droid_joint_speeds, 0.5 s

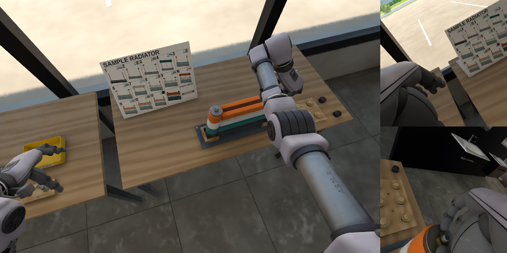R joints 57 16 29 -22 -109 123, 547 -530 241, 0 0 -100, -78 -62 0, 12, tips 15 27 108, 22 64 110, 5 44 67, -12 41 60, -27 39 55. L joints 6 36 136 38 -93 33, 450 310 336, 0 -20 -98, -100 0 0, 96, tips 15 12 123, 26 -105 124, 5 -106 125, -16 -106 122, -40 -102 103. Torso joints 602. Base. Head -17 64. Camera 219 -18 874, 42 -13 -90, -30 -96 0

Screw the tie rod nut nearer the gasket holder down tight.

[-0.75, 0.09, 1.32, 0.02, 0.34, -1.48, 0.89, 0.000, 0.000, 0.000, 0.000, 0.000, 0.000, 0.000, -0.001, 0.008, 0.001, 0.001, 0.008, -0.001, 0.000, 0.006, 0.00, -0.01, 0.00, -0.01, -0.01, -0.01, 0.00, 0.000, 0.000, 0.000, 0.000, 0.000, 0.000, 0.000, 0.000, 0.000, 0.000, 0.000, 0.000, 0.000, 0.000, 0.000, 0.000, 0.000, 0.000, 0.000, 0.00, 0.00]
